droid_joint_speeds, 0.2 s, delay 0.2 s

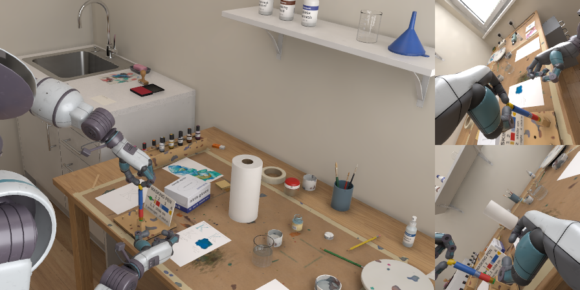R joints 14 5 -17 123 9 -22 84, 615 17 858, 53 85 -4, 85 -53 -6, 21, tips 24 29 133, 25 87 135, 8 55 93. L joints 137 60 -118 126 69 -33 9, 650 138 965, 26 2 -96, -45 89 -10, 0, tips 24 -42 134, 28 -69 135, 9 -55 83. Torso joints 421. Base. Camera -171 -1099 1854, 61 66 -44, 75 -66 5

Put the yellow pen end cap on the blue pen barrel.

[0.00, 0.00, 0.00, 0.00, 0.00, 0.00, 0.00, 0.82, 0.000, 0.000, 0.000, 0.000, 0.000, 0.000, 0.000, 0.000, 0.000, -0.02, 0.00, 0.00, 0.00, -0.02, 0.00, 0.01, 1.00, 0.000, 0.000, 0.000, -0.002, -0.004, 0.006, 0.000, 0.000, 0.000, 0.000, 0.000, 0.000, 0.00]
